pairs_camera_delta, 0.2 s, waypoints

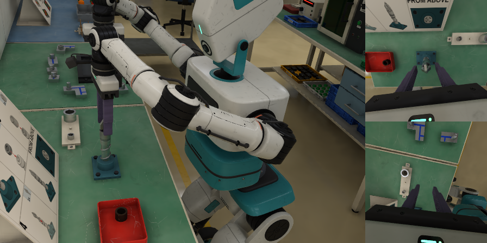R -272 -172 1315, -9 86 51, 95 -9 32, 44. L -225 9 1099, -9 86 51, -39 -50 77, 60. Base. Camera 747, 9 -86 -51

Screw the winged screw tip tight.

R: position x=+0 y=+0 z=+0 rotation rx=+0.1 ry=-0.1 rz=-0.6 | L: position x=+8 y=-47 z=-31 rotation rx=-0.3 ry=-0.6 rz=-0.2 | base forward=-1 left=+0 turn_left=+0.0
